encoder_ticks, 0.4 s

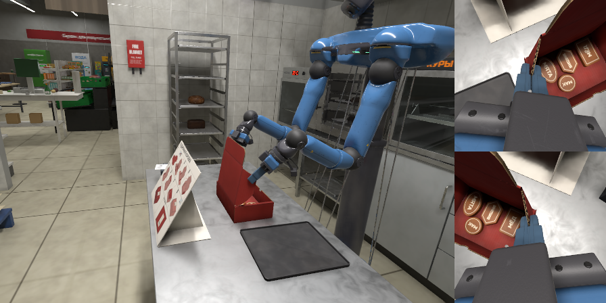R joints -10 13 103 13 -76 -26, 621 -72 1001, 57 32 -75, 58 -81 9, 2. L joints 10 11 105 23 -82 -40, 611 221 999, 59 -29 -75, -53 -84 -9, 5. Torso joints 747. Base. Camera 974 1094 1398, -27 -92 -30, -96 27 4
1936,2194,3217,2196,1178,1750,2,2162,2171,3244,2312,1117,1590,5,747,0,0,2048

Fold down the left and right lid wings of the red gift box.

1853,2141,3252,2028,1262,2016,0,2092,2094,3310,2181,1236,1824,0,747,0,0,2048
